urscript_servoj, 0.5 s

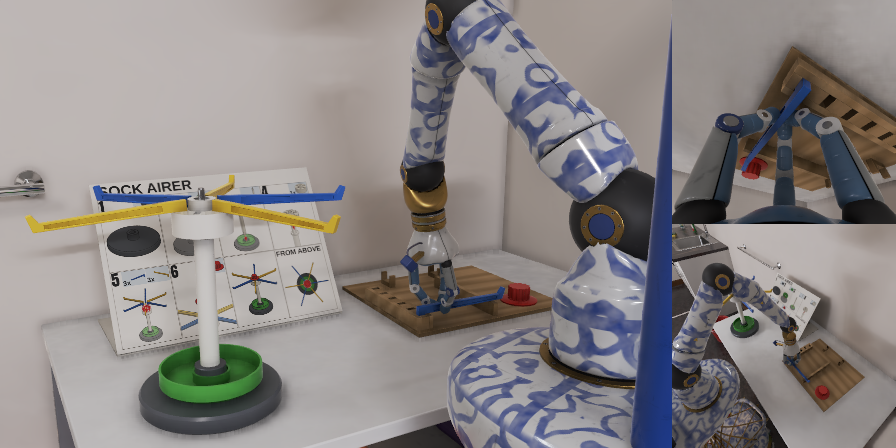R joints -2 39 -26 111 11 33 -12, 459 -184 803, -5 -17 -98, 96 -29 0, 2, tips 0 -14 146, 6 4 145, -5 4 145. Torso joints 491. Base. Camera -266 741 1217, 72 -66 -22, -68 -73 -1
servoj([-0.0312, 0.6798, -0.4552, 1.9371, 0.1939, 0.5736, -0.2026])
rq_move(252)
set_thumb([0.000, -0.014, 0.146])
set_index([0.006, 0.004, 0.145])
set_middle([-0.005, 0.004, 0.145])
set_torso([0.491])
set_base([0.000, 0.000, 0.0000])

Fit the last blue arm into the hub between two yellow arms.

servoj([-0.0527, 0.6272, -0.4823, 1.9339, 0.1711, 0.6298, -0.1853])
rq_move(216)
set_thumb([0.000, 0.009, 0.132])
set_index([-0.020, -0.012, 0.122])
set_middle([0.021, -0.012, 0.123])
set_base([0.000, 0.000, -0.0001])
